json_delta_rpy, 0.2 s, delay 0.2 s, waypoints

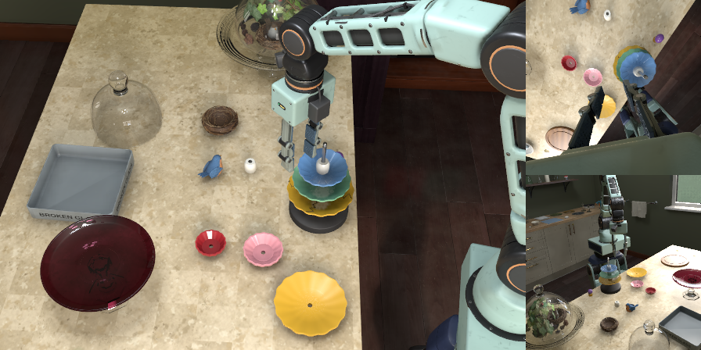R 434 -180 240, 1 0 -100, -59 -81 0, 44. Base. Camera 304 624 1143, 16 -62 -77, -97 -24 0

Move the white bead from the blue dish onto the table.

{"arm": {"position": {"x": -35.1, "y": -55.5, "z": 26.1}, "rotation": {"roll": 0.4, "pitch": 0.2, "yaw": 0.2}}, "base": {"forward": -0.3, "left": -0.2, "turn_left": 0.0}}
